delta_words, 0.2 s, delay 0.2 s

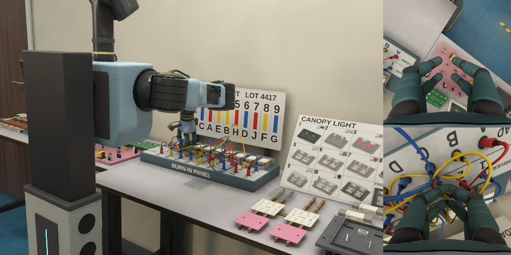R -7 414 1492, 2 96 28, -55 -22 80, 0, tips 19 -4 131, 19 6 132, -19 7 132, -19 -9 131. L -361 270 1506, 0 98 -21, -100 0 1, 16, tips 19 16 131, 19 -16 131, -19 -17 131, -19 16 131. Base. Camera 504, 1 22 98, 100 -3 0

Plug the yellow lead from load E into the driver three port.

R right 1 up 1 away 1 tipnear 3 tipright 3 open 1t500523485i500463472m500462472r500536474 L right 1 away 1 open 1t500500500m500500500r500501500 B500500500
